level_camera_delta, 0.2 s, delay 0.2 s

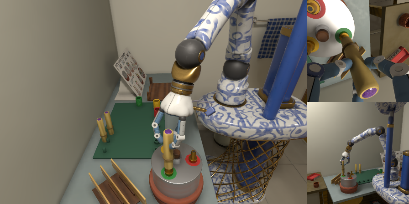R 28 376 372, -23 93 -27, -61 -36 -70, 24, tips 0 -19 145, 18 10 146, -18 10 146. Camera 692, -3 54 84, 100 5 0

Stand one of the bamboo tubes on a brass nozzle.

R501525501500500500485t500508496i481494491m519494491
